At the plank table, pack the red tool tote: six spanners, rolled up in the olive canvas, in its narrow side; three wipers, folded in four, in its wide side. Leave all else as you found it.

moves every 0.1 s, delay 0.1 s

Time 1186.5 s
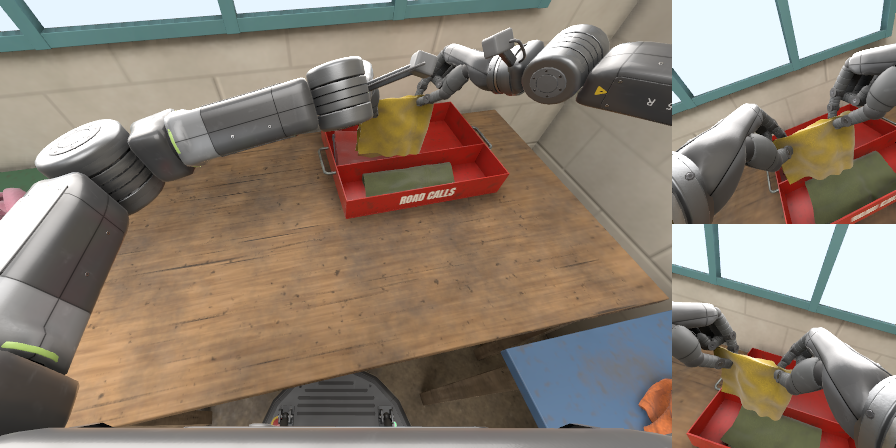C555 R542575377449583522486466593000t516539624i517554624m507545563r490543556l478542551e618532282 L519578372536586537515534407000t515460623i517445624m506455563r490457556l478458551e429560314 E500552

R500527500e506557504 L499528500e519573494
R499524499e505550504 L499524499e518562495
R498520498e503546504 L499520499e520556495
R498515498e503545504 L499515498e524553495
R499508498e502541504 L499509498e527547494
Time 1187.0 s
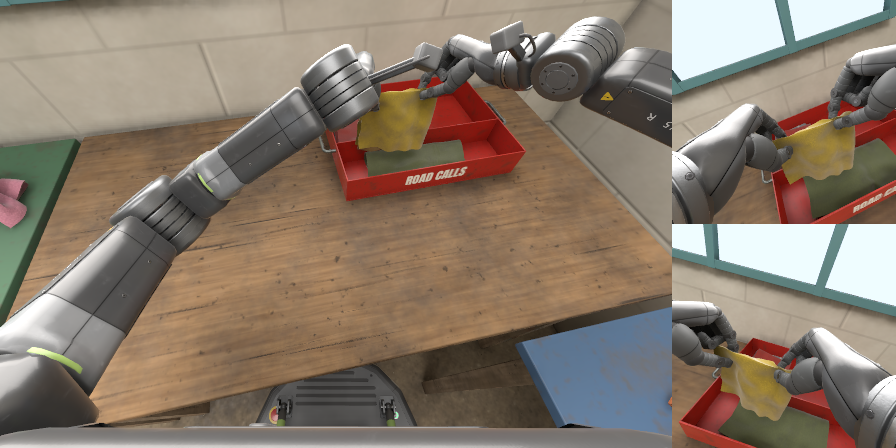C558 R542575371449583522486466593000t516539624i517554624m507545563r490543556l478542551e622547278 L519579367535586536515533407000t515460623i517445624m506455563r490457556l478458551e438582306 E500552

R499499498e500525503 L499500498501500500500e522529494
R499496498e499510501 Le512511496
hold
hold
hold
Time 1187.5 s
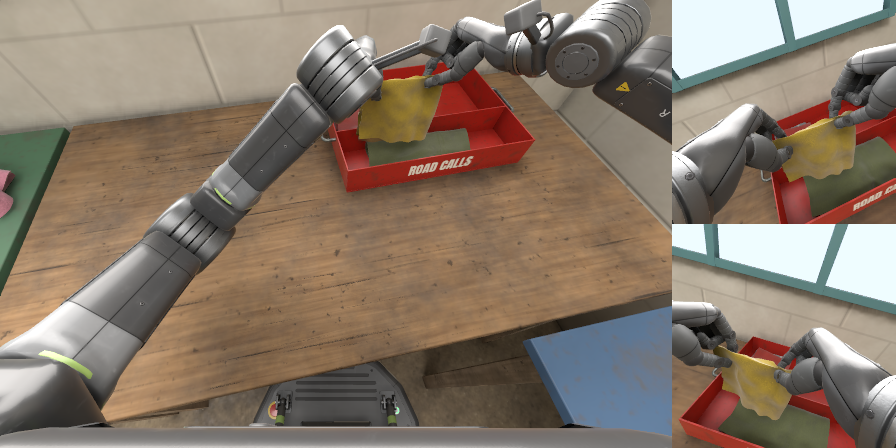C559 R542571369449583522486466593000t516539624i517554624m507545563r490543556l478542551e622554277 L519575364535586537514534407000t515460623i517445624m506455563r490457556l478458551e446591301 E500552

hold
hold
hold
hold
hold
